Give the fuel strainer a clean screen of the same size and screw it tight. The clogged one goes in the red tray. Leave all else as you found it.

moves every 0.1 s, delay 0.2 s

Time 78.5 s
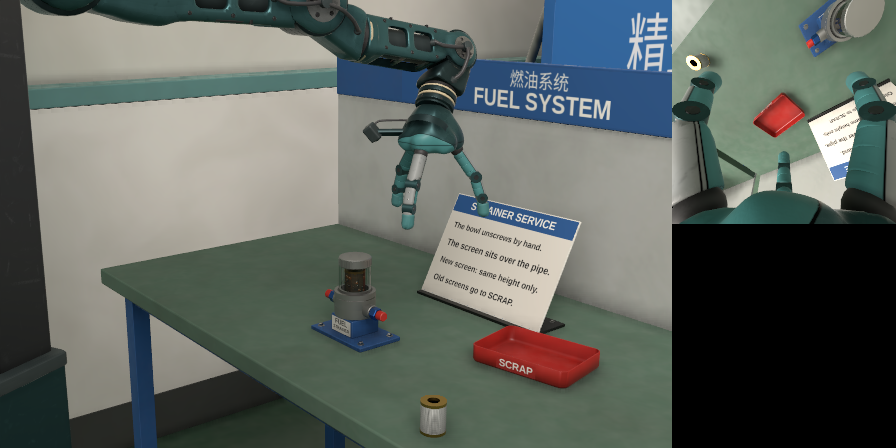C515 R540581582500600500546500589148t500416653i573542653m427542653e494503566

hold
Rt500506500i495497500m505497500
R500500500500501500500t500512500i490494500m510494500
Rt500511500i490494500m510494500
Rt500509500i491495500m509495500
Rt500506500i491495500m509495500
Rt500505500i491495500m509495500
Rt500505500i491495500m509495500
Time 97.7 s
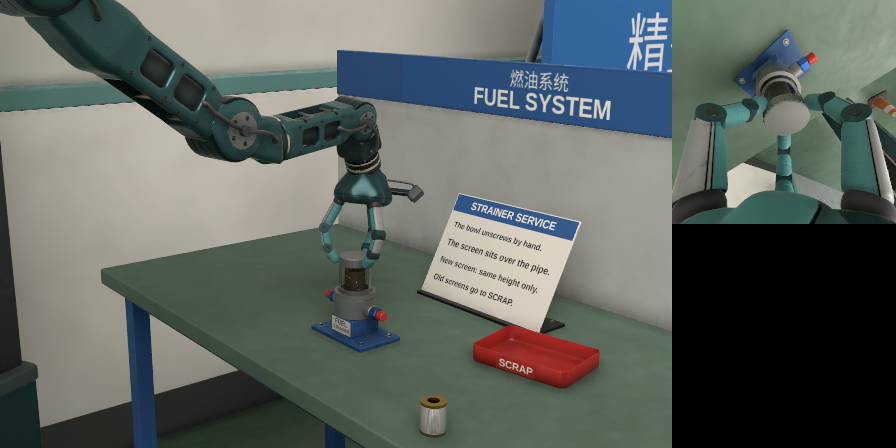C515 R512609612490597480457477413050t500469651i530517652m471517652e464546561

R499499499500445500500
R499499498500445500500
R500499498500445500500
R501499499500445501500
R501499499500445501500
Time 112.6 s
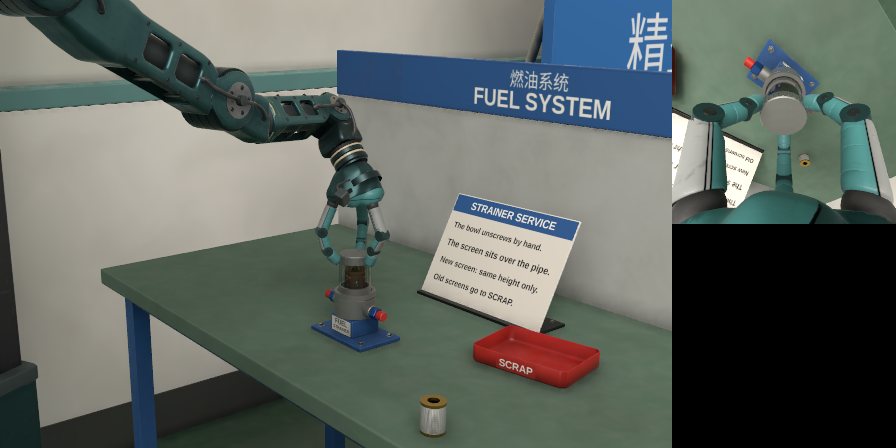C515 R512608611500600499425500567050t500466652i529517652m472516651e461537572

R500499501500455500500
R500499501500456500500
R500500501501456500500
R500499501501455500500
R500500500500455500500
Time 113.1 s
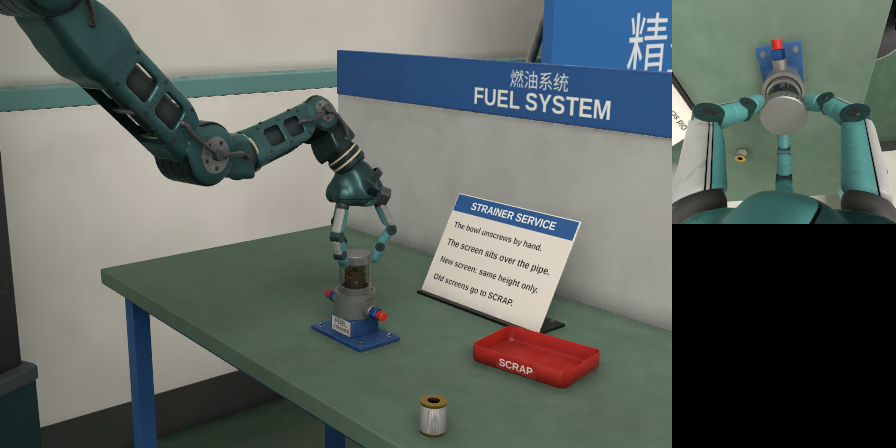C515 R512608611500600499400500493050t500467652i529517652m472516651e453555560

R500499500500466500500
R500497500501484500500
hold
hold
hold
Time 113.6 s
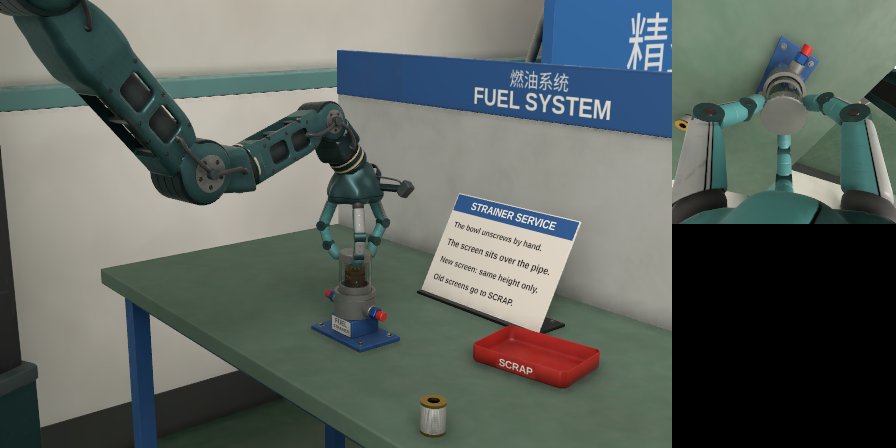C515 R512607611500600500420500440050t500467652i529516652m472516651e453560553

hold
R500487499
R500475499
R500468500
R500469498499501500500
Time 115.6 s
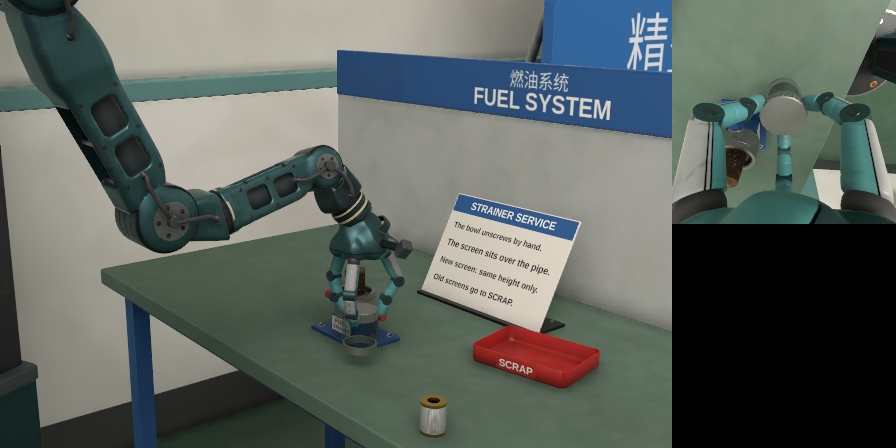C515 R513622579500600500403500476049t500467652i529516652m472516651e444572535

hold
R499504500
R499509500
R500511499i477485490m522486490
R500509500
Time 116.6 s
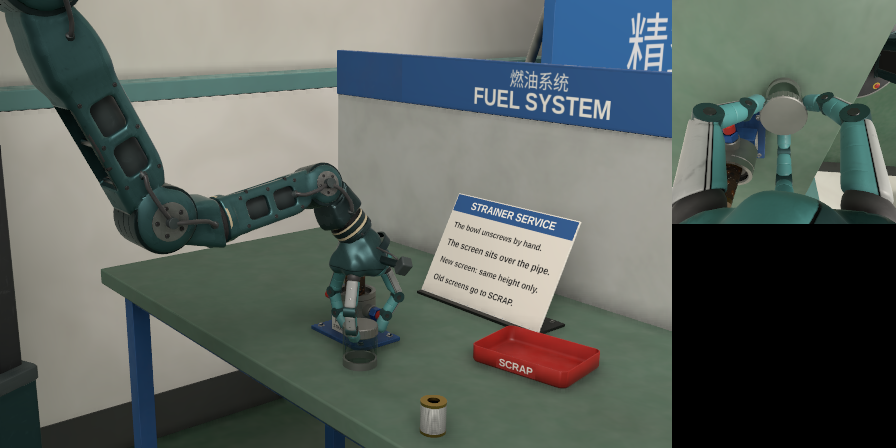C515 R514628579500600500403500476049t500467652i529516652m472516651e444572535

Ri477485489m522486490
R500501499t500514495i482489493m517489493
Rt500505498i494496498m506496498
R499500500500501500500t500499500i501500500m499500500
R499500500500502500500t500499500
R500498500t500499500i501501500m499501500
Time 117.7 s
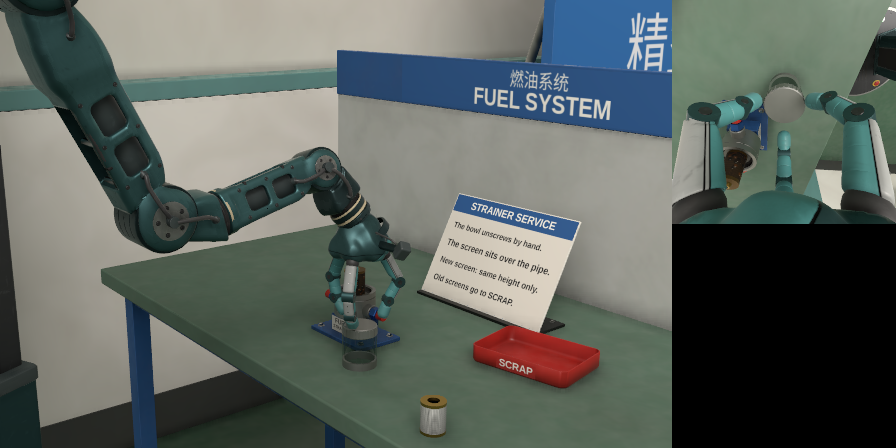C515 R513620580500600500403500477061t500461652i533519652m467519652e444572535

R498478544500492500500
R498485550500491501500
R498488550500490501500
R498492539500492500500
R499494527501494499500
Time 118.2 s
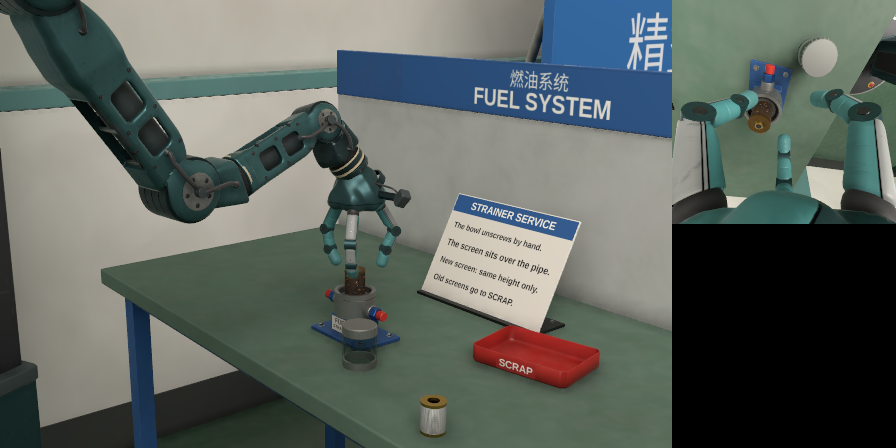C515 R512606601500600499407500464070t500457652i537522652m463522652e450565547

R499496515501497500500
R500498507501499500500
hold
hold
R500500500
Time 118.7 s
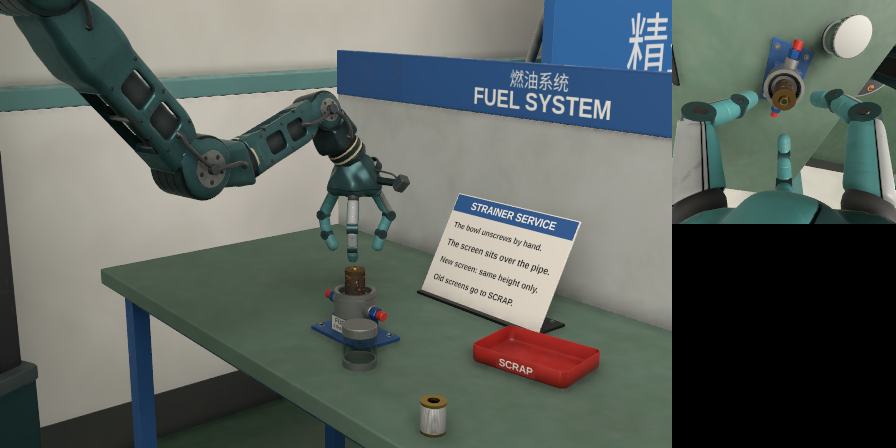C515 R512604611500600500410500457070t500457652i537522652m463522652e453559555

hold
R500501500t500502500i498499500m502499500
R500507499t500504500i496498500m504498500
R500515499
R500519500t500504500i496498500m504498500
R500519500t500504500i496498500m504498500
R500517500t500504500i496498500
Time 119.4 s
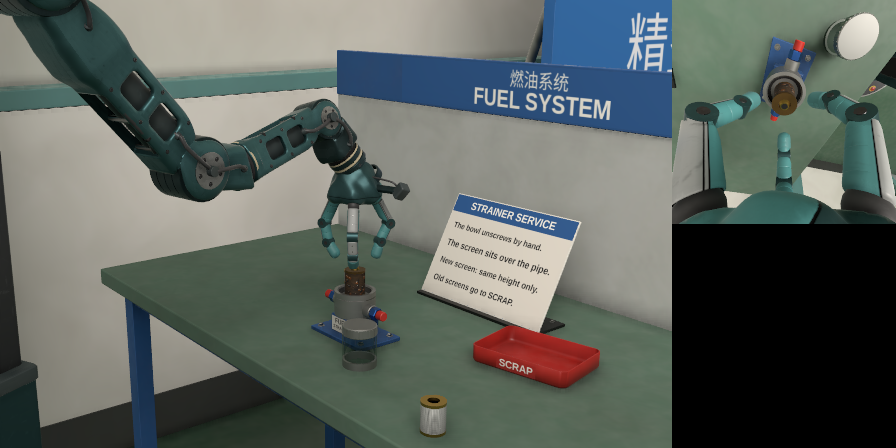C515 R512608611500600500410500457063t500460652i534520652m466520652e453559555

R500515500t500500501i499499500m501500500
R500509500t500505499i493496498m507496499
Rt500501500i499499500m501500500
Rt500504499i495497499m504498499
Rt500500501i502501501m499501501
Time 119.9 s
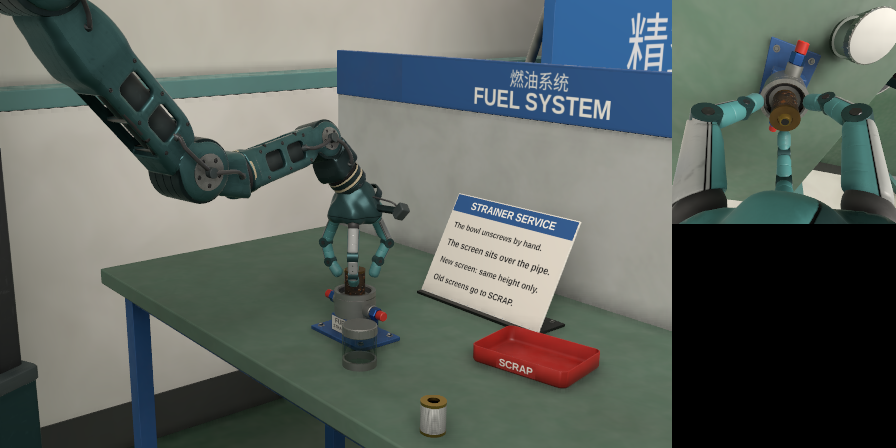C515 R512616611500600500410500457051t500466652i528516651m471517652e452560554

Rt500501501i499500501m501500501
Rt500504501i497499501m502499501
Rt500505500m504498500
Rt500506500i496498500m504498500
Rt500506500i496497500m504498500
Rt500505500i496497500m504498500
Rt500506500i496497500m504498500
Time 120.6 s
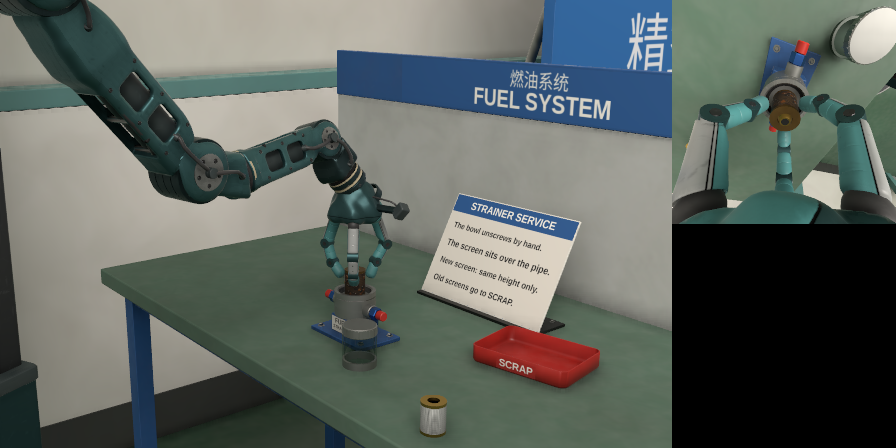C515 R512616611500600500410500457042t500471653i525514653m474515652e452560554

Rt500506500i495497500m504498500
Rt500500499i500500499m504498500
R499500500t500502499i498499499m501500500
Rt500507498i493496497m505497498
Rt500511496i488493495m509495495
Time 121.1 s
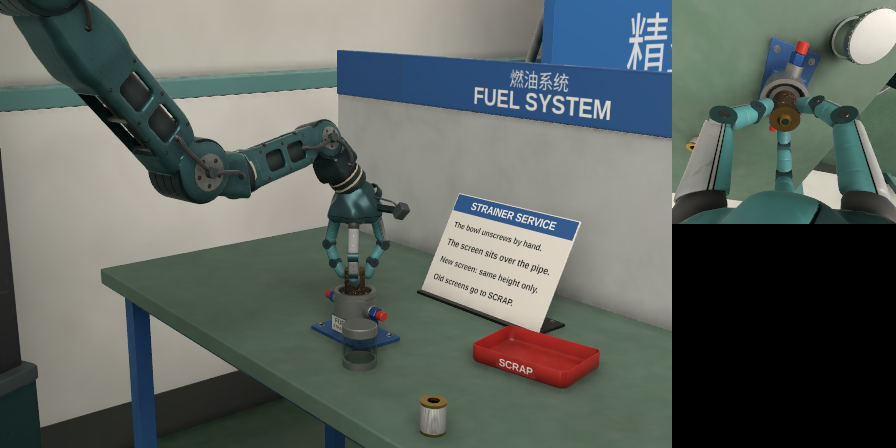C515 R512616611500600500410500457032t500477653i522513653m479512653e452560554

R500498500
R500489500m509495496
R499478500
R499472500
R500470500
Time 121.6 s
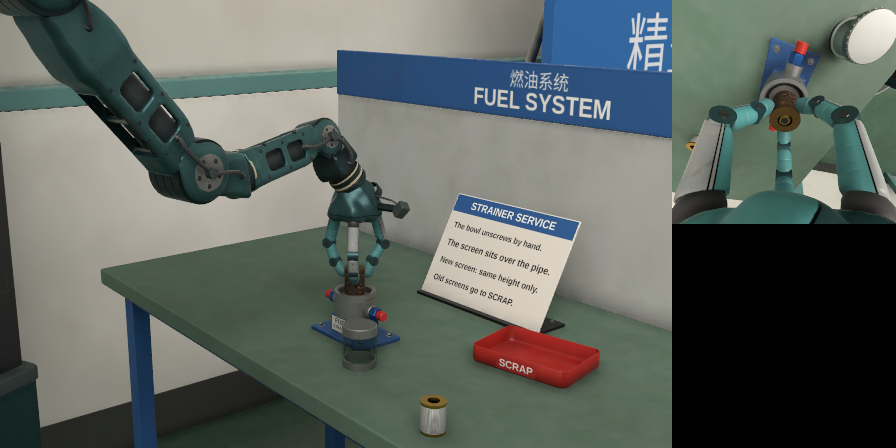C515 R512614611500600500410500457030t500478653i521512652m480512652e452560554

R500469500t500510496i487492495m510494496
R501471499t500511496i486492494m511494495
R506480494500502500500t500512495i485491493m513493494
R511490489500503500500i485491493
R508497491
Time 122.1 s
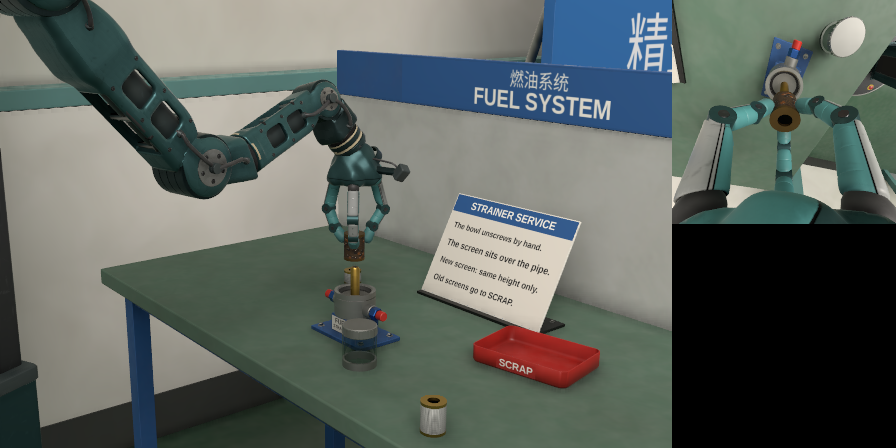C515 R512598611500600500410501457030t500478653i521512653m480512652e454558556

R503499496499501501500
hold
R500500501500500500500
hold
B501500499
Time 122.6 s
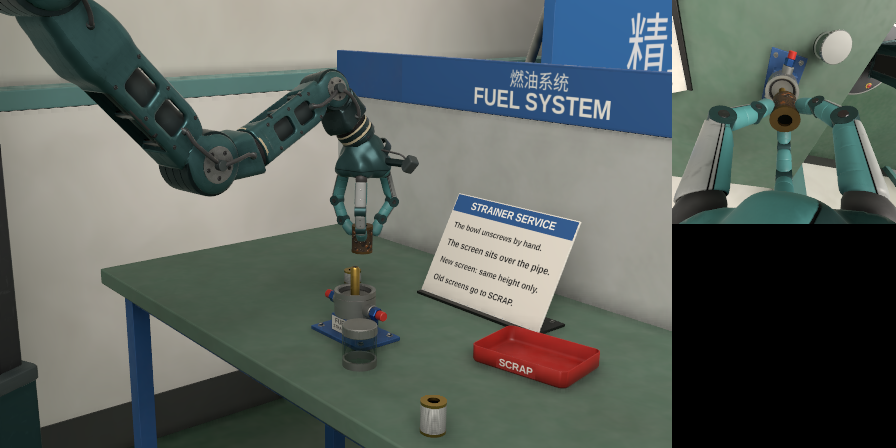C515 R515595608500600500408499460030t500478653i521512653m480512652e456557555

B505500491
B514500477
R501501500 B525499460
R503502502t500509497i489493496m509495497 B534498446
B539498437
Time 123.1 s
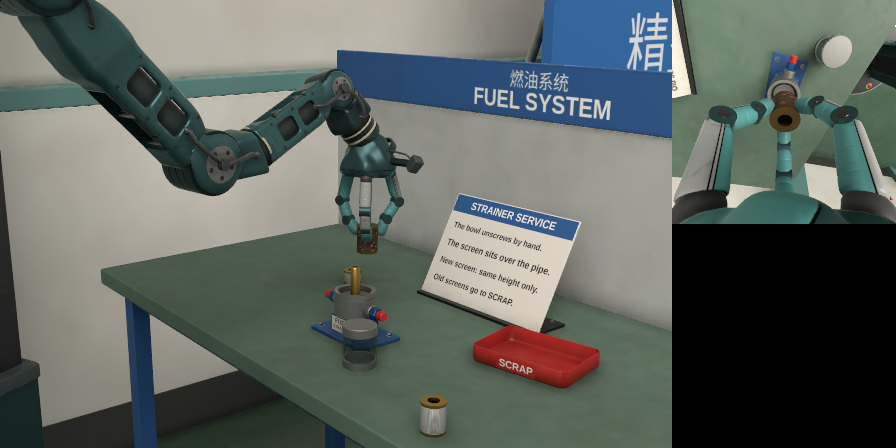C515 R519595606500600500407500462030t500478653i521512653m480512652e459557556

R504502501i489493495 B542497433
Ri489493495m509495496 B542497432
B539498438
B533498449
R498499500 B526499459
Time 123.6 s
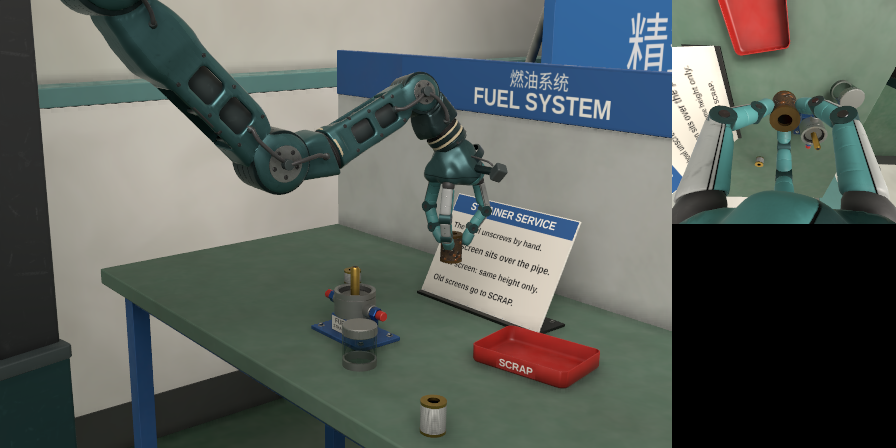C515 R555596594500600500401500486030t500478653i521512653m480512652e483557559

B516499474
R497498501 B506500490
hold
R496497499
hold
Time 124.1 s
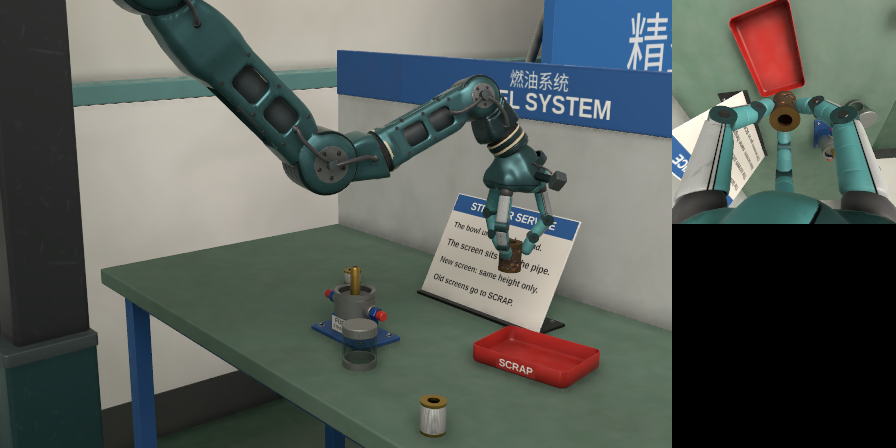C515 R574596585499600500400499498030t500478653i521512653m480512652e497557559

hold
hold
hold
Ri489492495
Ri489492495
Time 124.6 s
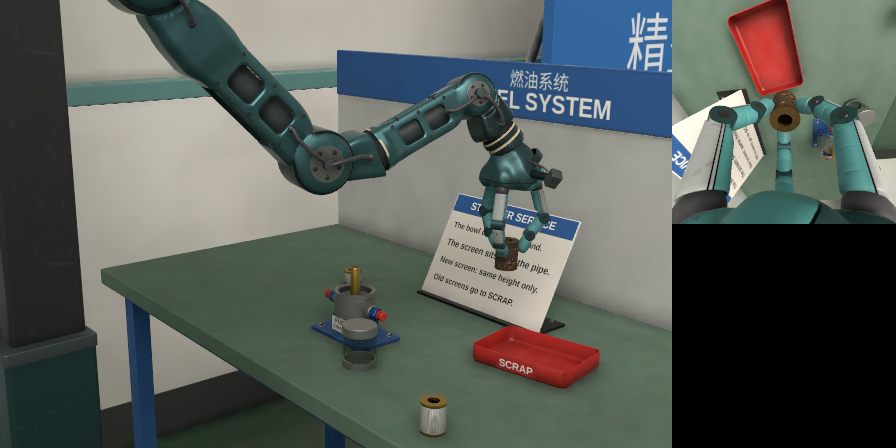C515 R572596585500600500400500498030t500478653i521512653m480512652e497557559

Ri489492495
R500502500i489492495
R501513500i489492495
R500523500i490492495
R500527500i490492495
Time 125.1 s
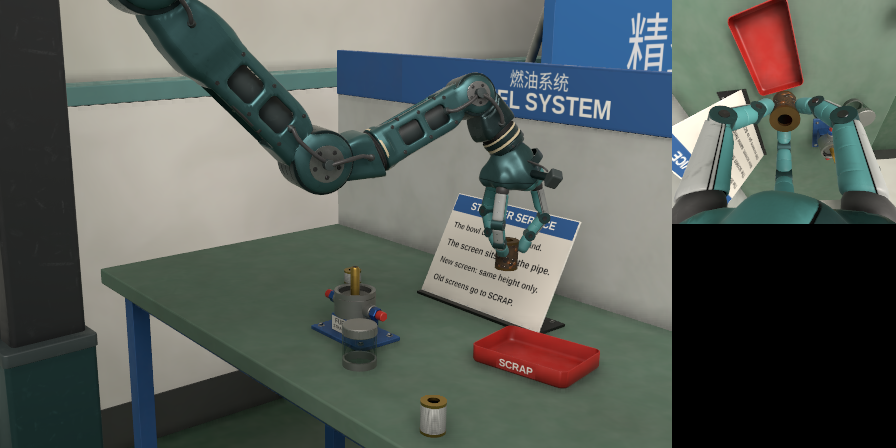C515 R572596584500600500400500498030t500478653i521512653m480512652e497557559

R500527500i490492495
R499528500t500510496i489492494
R499529500t500509496i489492494
R500529500i490492495
R500528500t500510496i489492495m510495496
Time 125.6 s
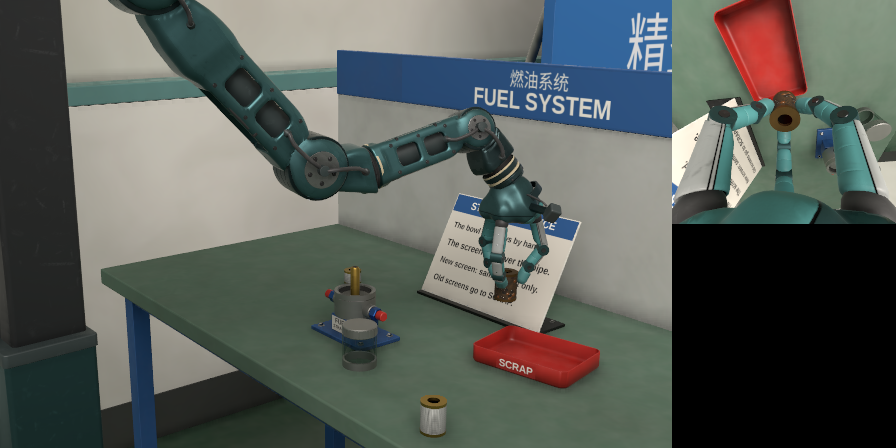C515 R572610585500600500400500498030t500478653i521512653m480512652e495559558

R500528500t500511496i488491494m511494495
R500527500t500512495i486490493m512493494
R500526500t500511496i488491494m511494495
R500523500t500512495i486490493m512493494
R500516500i486490493m513493494
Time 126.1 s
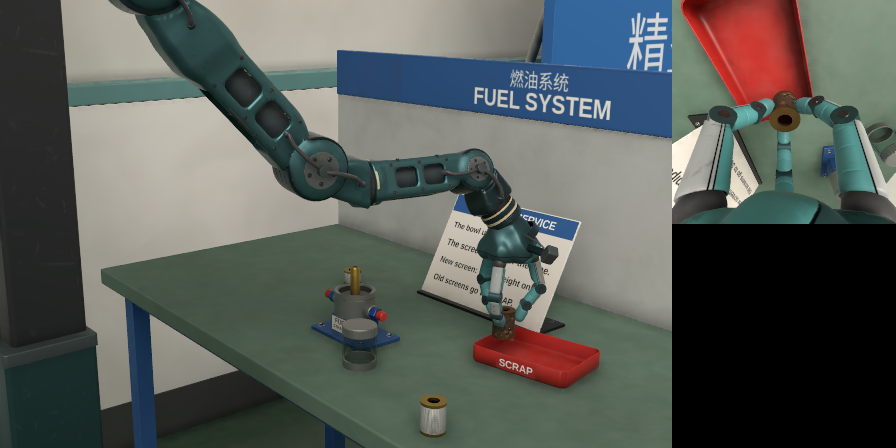C515 R572626585499600500400499498030t500478653i521512653m480512652e495559558

R500508500i486490493
R500503500t500509496i490492495m509495496
Ri490492495
Rt500509497i490492495
Ri490492495m509495496
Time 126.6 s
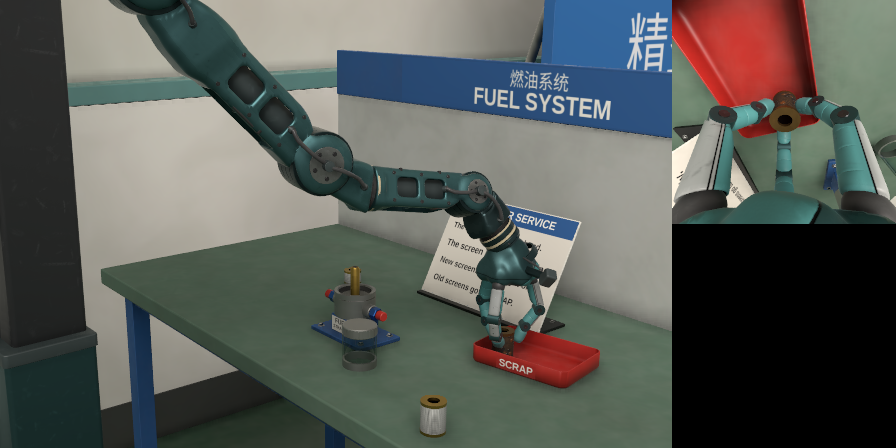C515 R572634585500600500400500498030t500478653i521512653m480512652e497558559

Rt500506498i493494497m506497498
Rt500502499i498498499m502499499
R500500500500501500500t500499500i501500500m499500500
R500500500500502500500t500499500i501501500m499501500
R500497500t500498500i501501500m499501500
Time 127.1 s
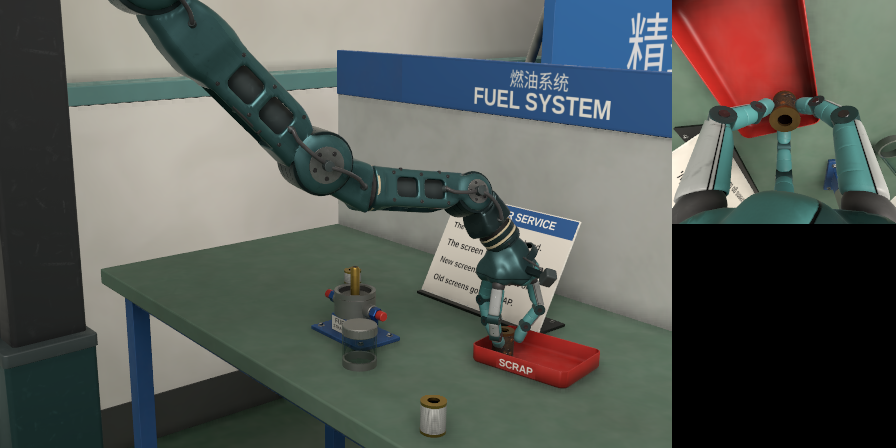C515 R572633585500600500400500498031t500477653i521512653m479512652e497558559

R500487500t500498500i502501500m498501500
R500477498500501500500t500493500i505503500m495503500
R498471491500502500500t500489499i509505499m490506500
R496471482500504500500t500488499i509505499m490506500
R494482469500506500500m493504500
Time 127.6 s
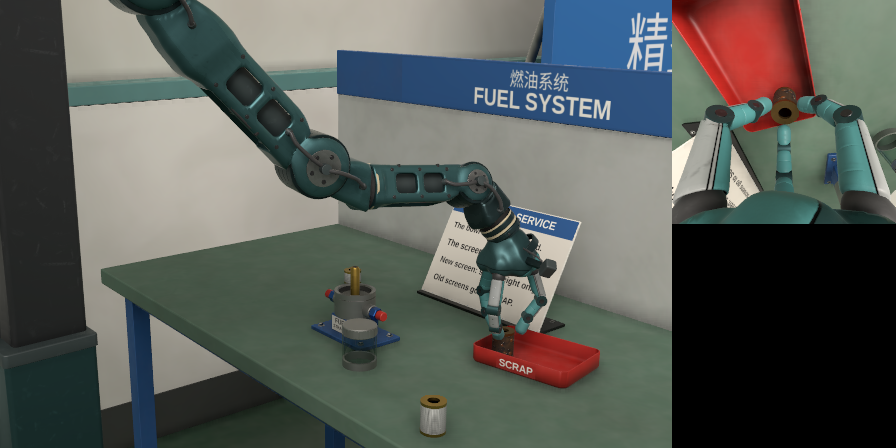C515 R572628584500600500400500501038t500473653i524514653m476514652e495559558

R492494459500507501500i503502500
R492499454500508501500
R492499454500509500500
R492499456500509500500
R493499459499508500500
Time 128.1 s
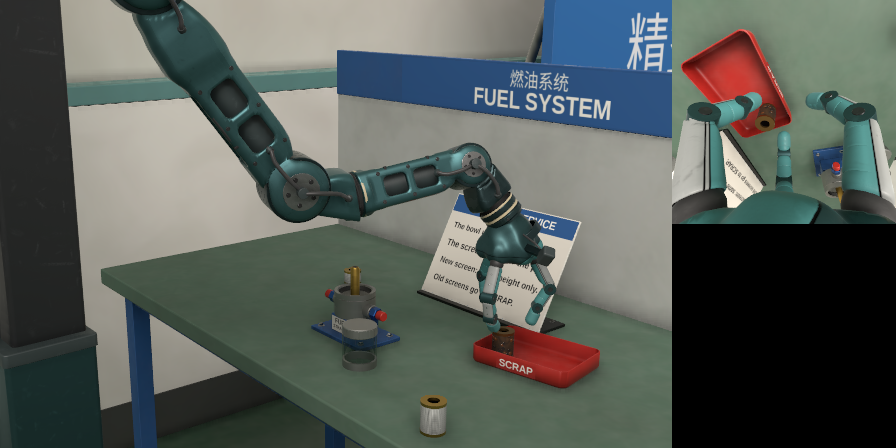C515 R569620567500600500401500512060t500462652i533519652m467519653e488566549

R494499467499506500500
R495500477500505500500
R498500489
R500500497
hold
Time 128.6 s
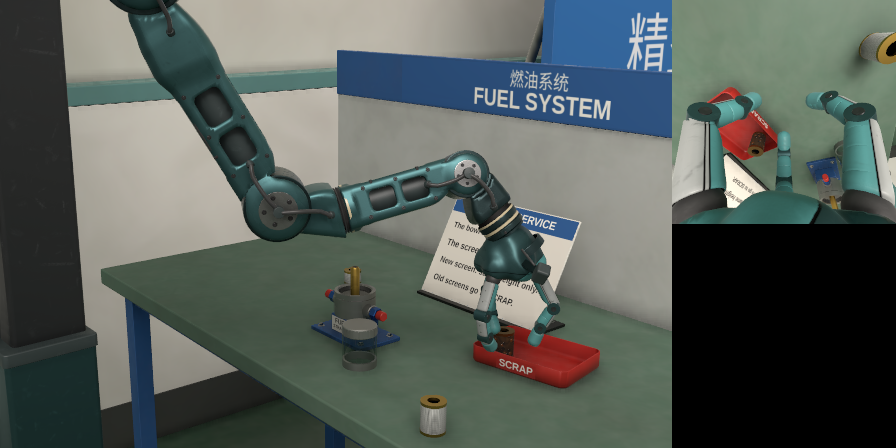C515 R566619547501600501403500525060t500461652i533519652m467519653e483570542

hold
B499500500
B490500500
B475500500
R497499498500500500500 B461500500
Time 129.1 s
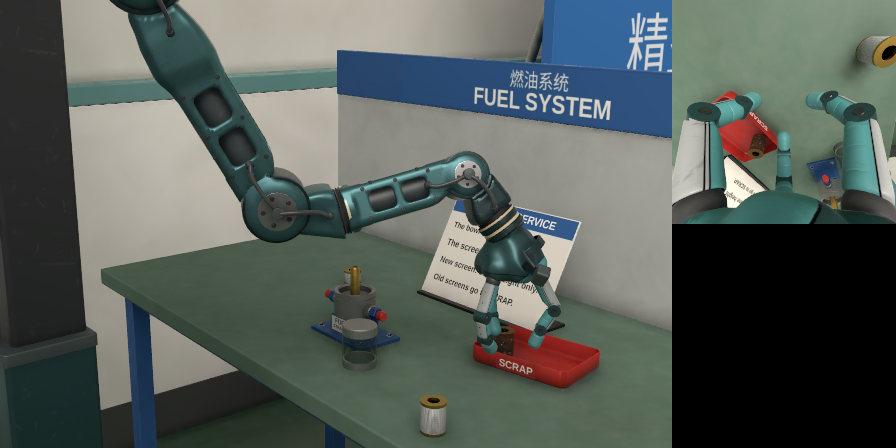C515 R566619546500600500403500526060t500461652i533519652m467519653e483570541

B450500500
B445500500
B445500500
R501500501 B452500500
B463500500
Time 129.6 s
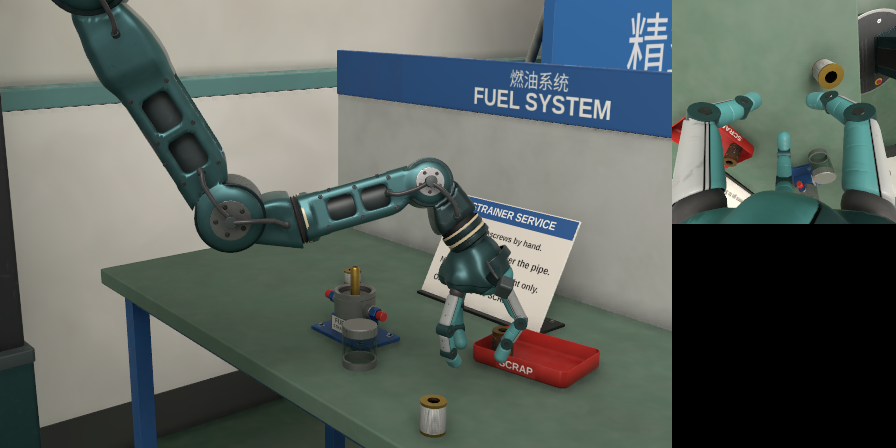C515 R549619532500600500403500526060t500461652i533519652m467519653e467570528

B478500500
hold
hold
hold
hold
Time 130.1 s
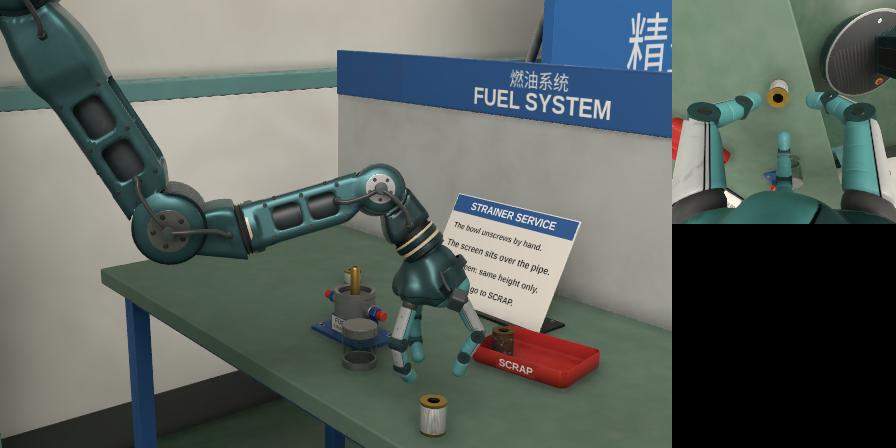C515 R535619521501600501403500526060t500461652i533519652m467519653e453570517

hold
hold
hold
hold
hold
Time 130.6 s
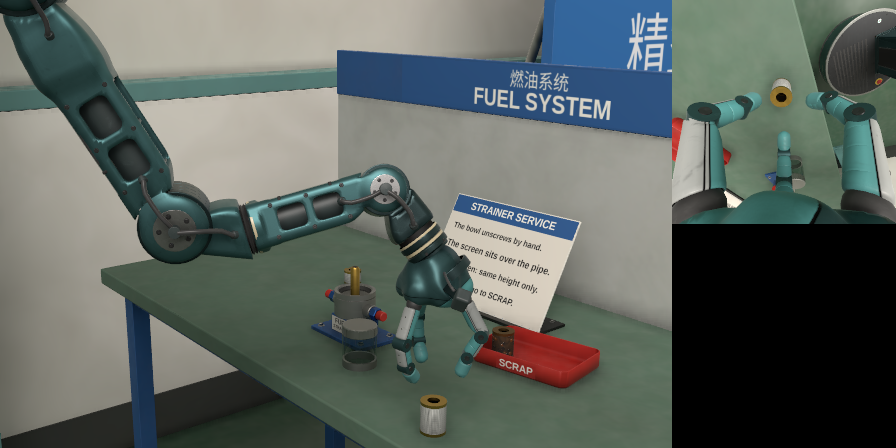C515 R536619522500600500403500526060t500461652i533519652m467519653e454570517

R502511501t500503500i498499500m503498500
R502521501i496498499m505497499
R501525501t500501500i499499500m502499500
R501525501t500502500i497498500m503498500
R501522501t500506498i493496498m507496498
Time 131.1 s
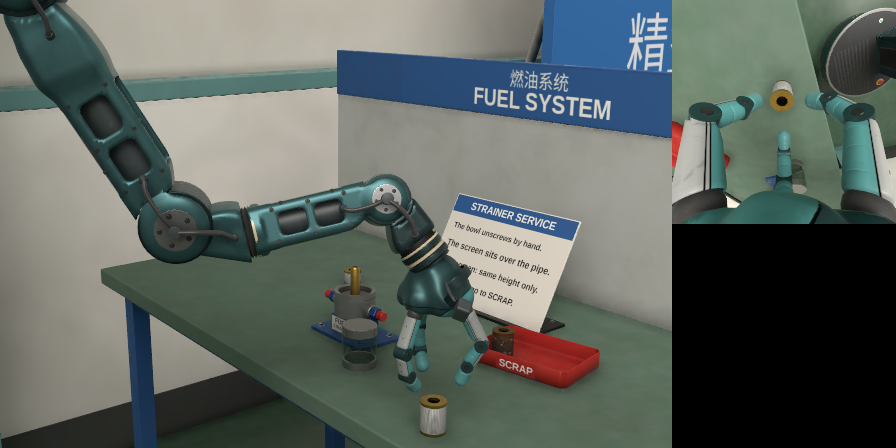C515 R537624522500600500403500526056t500464652i531518652m469518652e454570517

R501516501t500501500i499499500m502499500
R500510500i502501501m498501501
R500505500
hold
hold
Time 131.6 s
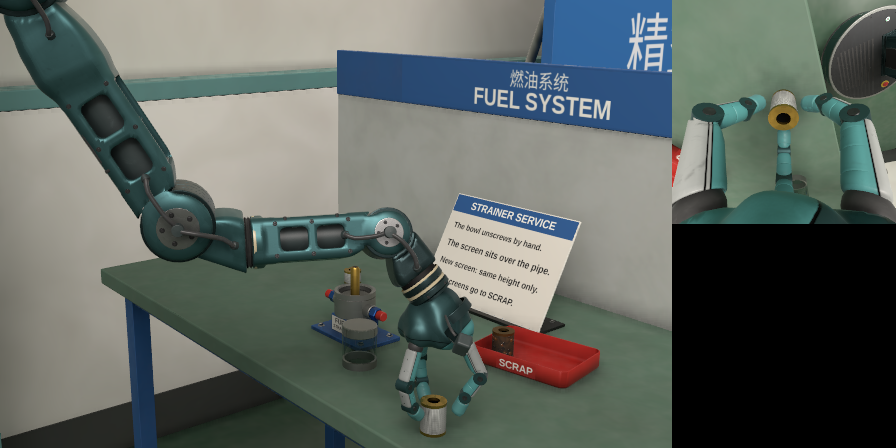C515 R537634522500600500403500526049t500466652i528516652m473516652e455569517

hold
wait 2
Rt500504501i495497500m505497500
hold
Rt500505500m505497500
Rt500506500i495497500m505497500
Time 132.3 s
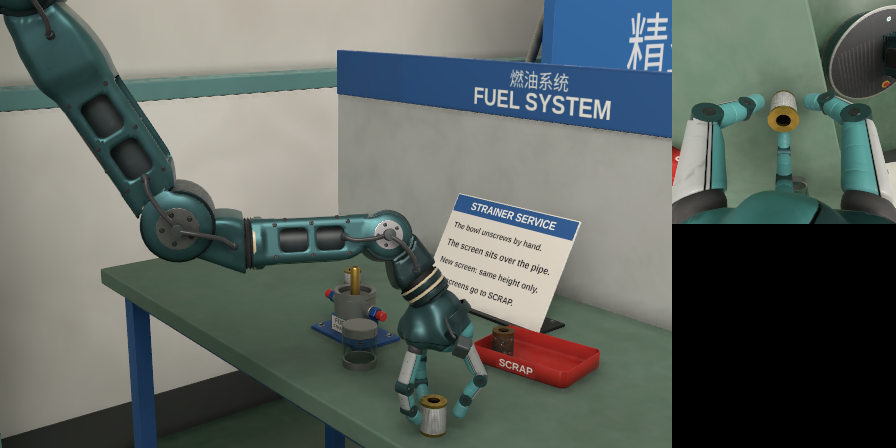C515 R537635522500600500403500526051t500466652i529517653m471517653e455569517

Rt500506500i495497500m505497500
Rt500506500m505497500
Rt500506500i495497500m505497500
Rt500501500i495497500m501499500
Rt500503499i497498499m504498498
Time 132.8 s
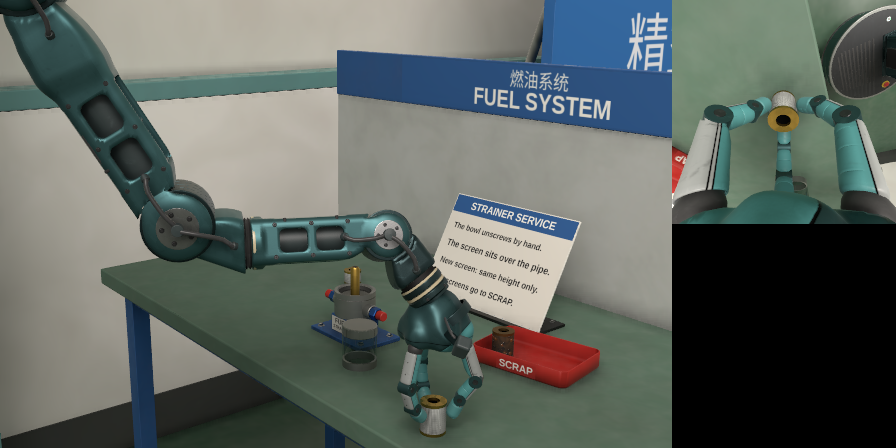C515 R537635522500600500403500526034t500475653i522513653m478512653e455569517

Rt500507497i492496496m510494495
Rt500510496i490494495m512493494
hold
R500492501
R499478504500499500500
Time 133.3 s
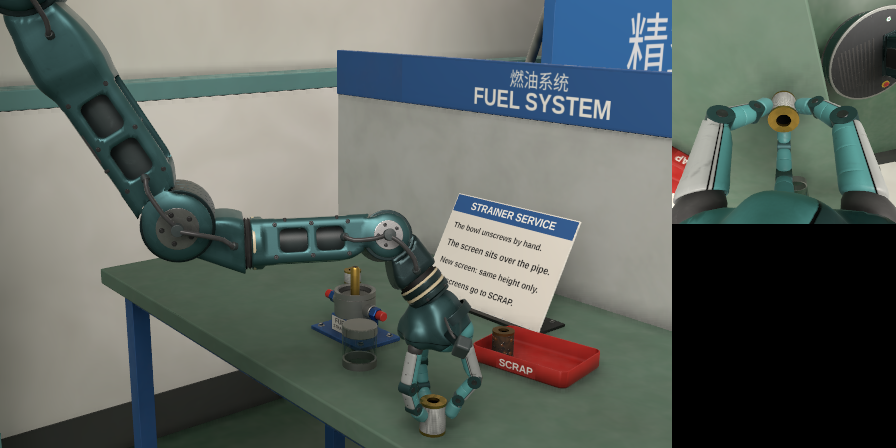C515 R537635522500600500403500526030t500476653i520512653m480512652e455569517

R495471516500496500500
R491473532500492500500
R488477543499490501500t500510496i489494495m512493495
R487480548500488501500t500511496i488493494m513492494
R487481549500488500500t500512495i486492493m514491493
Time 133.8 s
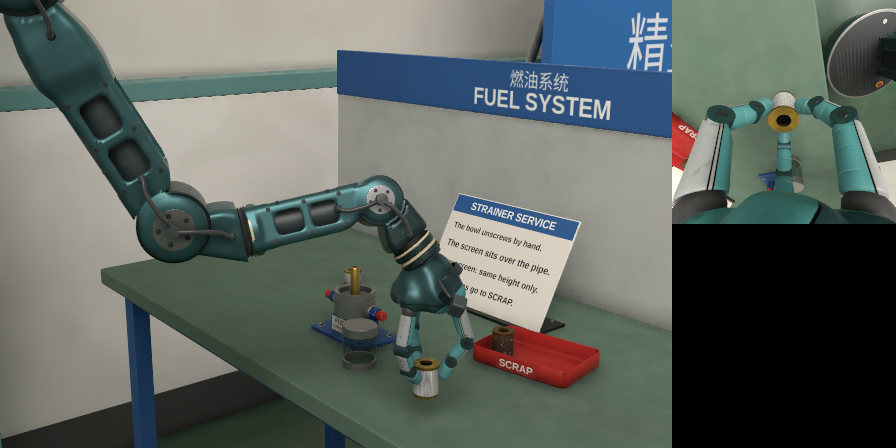C515 R534623532500600500402500518030t500476653i520512653m480512652e453570519

R487482549500488500500
R487481548501488500500
R486481548501488501500
R486482549500488501500t500510496i489493494m512492494
R487482550500489500500t500508497i491495496m510494496
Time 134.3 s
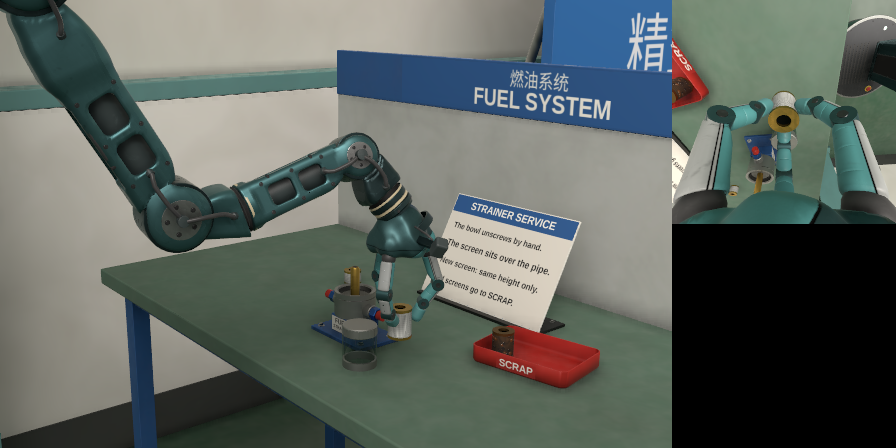C515 R527613559500600500400500495030t500477653i520511652m480511652e451570528

R487482549500489500500
R487482548501489500500
R487482548501489501500
R487481548500490501500
R487482549500490500500
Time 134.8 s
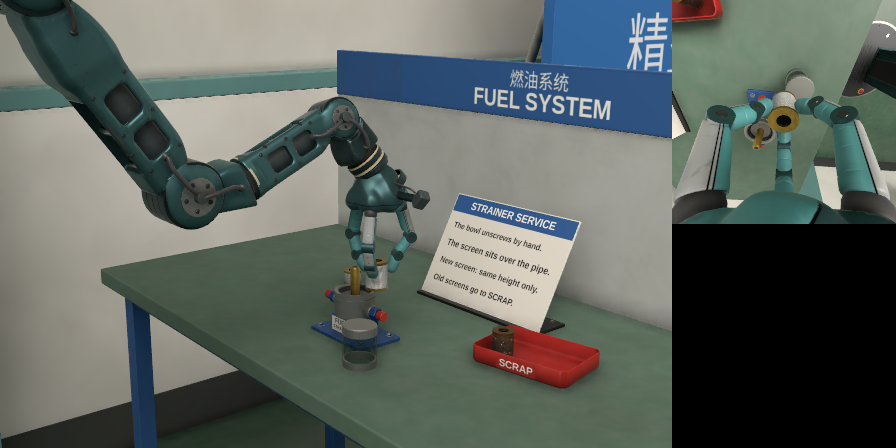C515 R519603586500600500403500474030t500477653i520512652m480512653e452565540

R487483549501490500500
R489491540501492500500
R493506524500495500500
R497513510
R499508503501499500500
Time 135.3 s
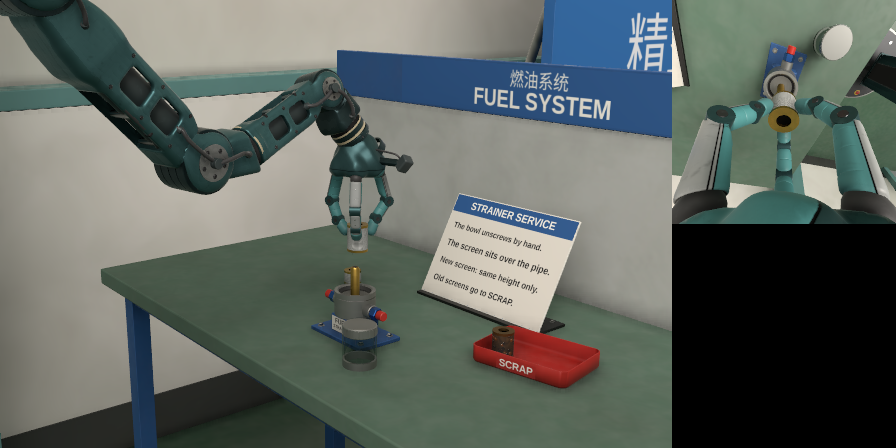C515 R513596610500600499409500458030t500477653i520512652m480512653e454557554

R500503501
hold
hold
hold
hold
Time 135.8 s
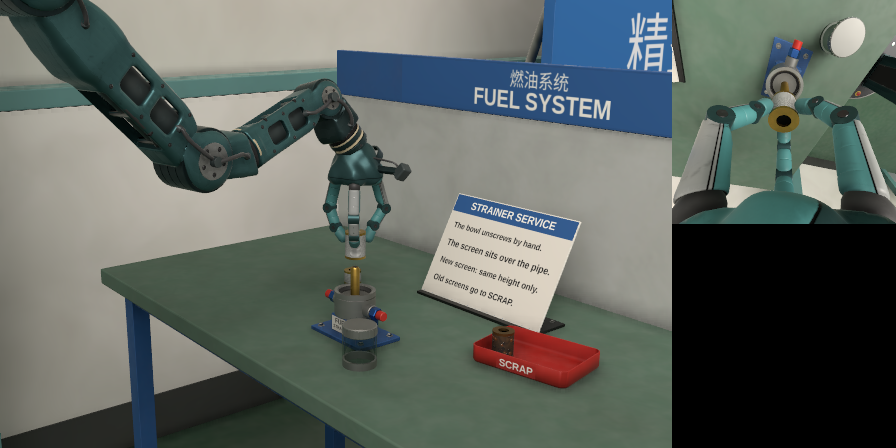C515 R512599611500600500410500456030t500477653i520512652m480512653e454556556

hold
R500506498
R500512498
R500512499
R500508500
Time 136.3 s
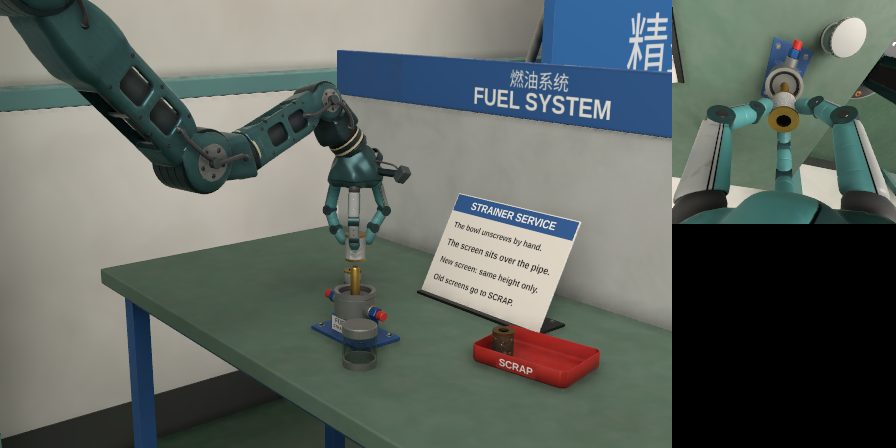C515 R512601611500600500410500456030t500477653i520512652m480512653e453556555

R499509500
R500511500
R500515500
R500518499
R500519499
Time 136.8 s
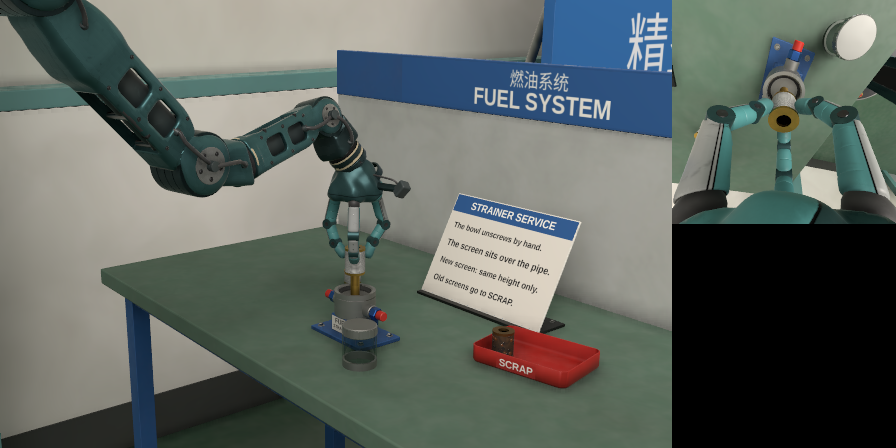C515 R512607611500600500410500456030t500477653i520512652m480512653e453557554

R500518500
R500513500
R499507500
R500503500
hold
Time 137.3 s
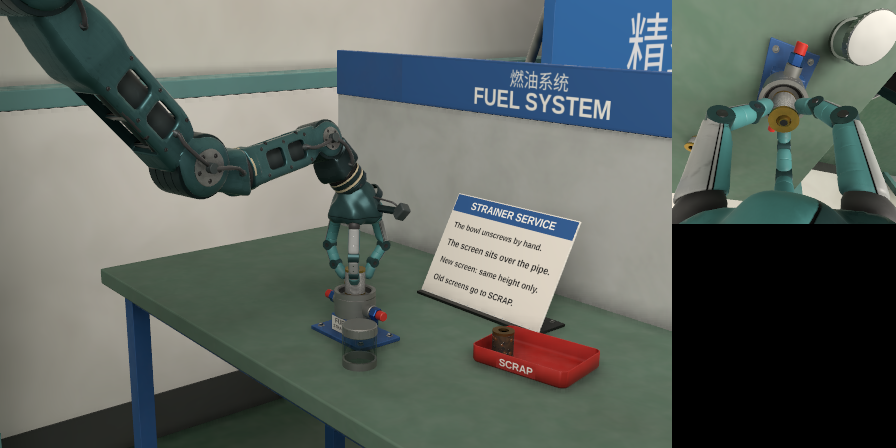C515 R512616611500600500410500456030t500477653i520512652m480512653e452558554

Rt500509496i489494495m512492495
Rt500510496i487493494m513492494
Rt500508497i490495496m510493496
R499501500500501500500t500503499i497498499m503498499
R499501500t500499500i501500500m499500500
